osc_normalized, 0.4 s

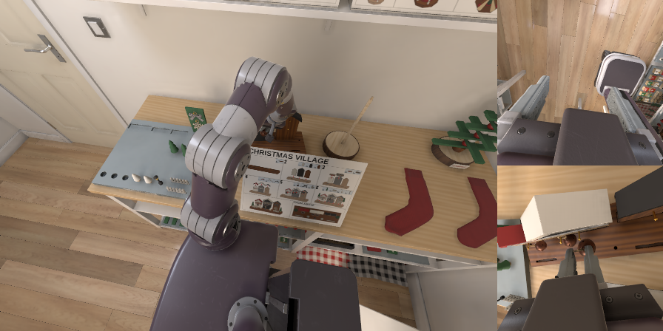R -15 -652 182, 29 -33 -90, -95 -18 -24, 17. L 299 453 209, 0 0 -100, 0 -100 0, 94. Base. Head -80 59. Camera -49 -68 833, 9 -51 -86, -98 -17 0

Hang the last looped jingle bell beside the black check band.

[0.015, -0.017, -0.067, 0.000, 0.000, 0.000, 0.70, 0.000, 0.000, 0.000, 0.000, 0.000, 0.000, -1.00, 0.000, 0.000, 0.000, 0.000, 0.000]
